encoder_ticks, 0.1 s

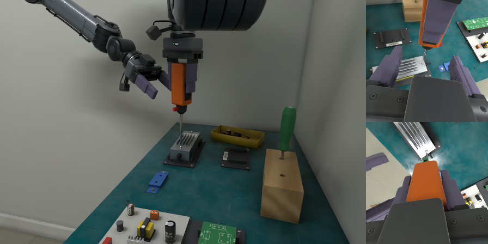R joints -10 21 -63 124 3 -101 42, 156 -16 219, 0 0 -100, 34 -94 0, 46. L joints -42 40 -30 118 -21 -4 -6, 134 46 201, 29 -81 -50, -94 -34 0, 80. Torso joints 672. Base. Camera -185 -580 326, 50 81 -30, 86 -52 2
1939,2289,1328,3457,2085,903,2530,46,1575,2503,1702,3393,1810,2007,1982,80,672,0,0,2048

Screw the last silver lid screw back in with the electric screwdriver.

1936,2289,1332,3448,2087,917,2526,36,1576,2503,1702,3393,1809,2007,1982,80,672,0,0,2048
